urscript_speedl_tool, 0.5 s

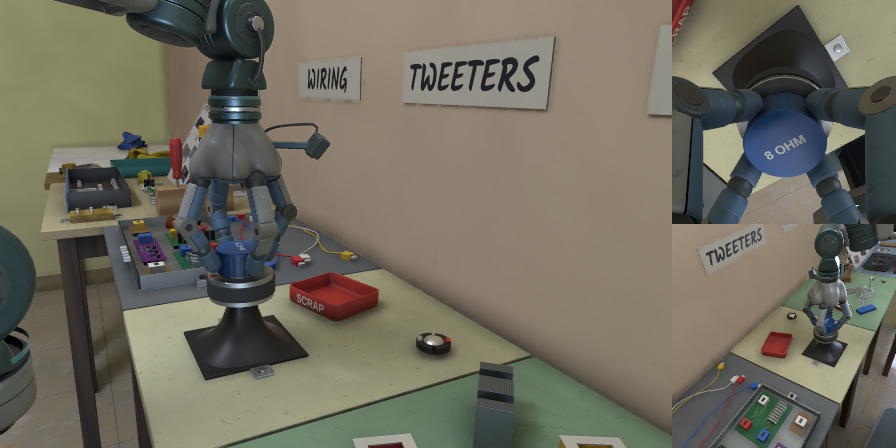R -115 195 599, 0 100 0, -81 0 -59, 50, tips 0 -34 157, 35 0 157, 0 35 157, -34 0 157. Base. Camera 318, 0 25 97, 100 -1 0

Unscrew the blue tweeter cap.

speedl(in_tool([-0.001, -0.002, 0.006, 0.00, 0.00, 0.32]), a=5)
rq_move(161)
set_thumb([0.000, -0.069, 0.028])
set_index([0.093, 0.000, 0.045])
set_middle([0.000, 0.093, 0.044])
set_ring([-0.089, 0.000, 0.043])
set_base([0.000, 0.000, 0.000])
